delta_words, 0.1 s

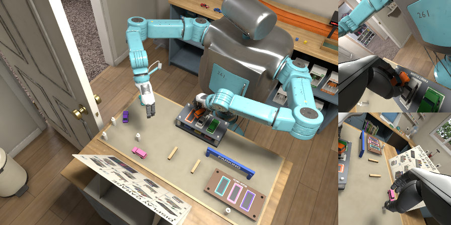R -66 860 644, 0 100 0, 23 0 -97, 34, tips 15 22 124, 21 71 125, 4 72 125. L 171 909 677, 1 100 0, 58 -1 -82, 22, tips 15 -27 124, 21 -64 125, 4 -65 125. Base. Camera 1910, 2 81 59, 100 -2 0

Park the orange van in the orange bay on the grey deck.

R right 0 close 1t500500500i500500500m500501500 L left 24 down 12 away 14 ccw 15 tipleft 1 close 15t501493498i500505499m500502499 B500500500
